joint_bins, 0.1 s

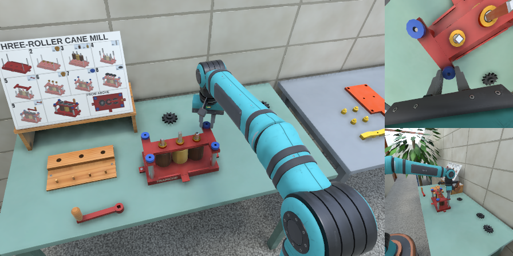R joints 23 3 99 0 78 22, 634 -243 137, 0 0 -100, 71 71 0, 28. Camera 127 289 869, 51 -47 -72, -65 -76 4

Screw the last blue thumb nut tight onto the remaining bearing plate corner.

128 128 128 128 128 172 0
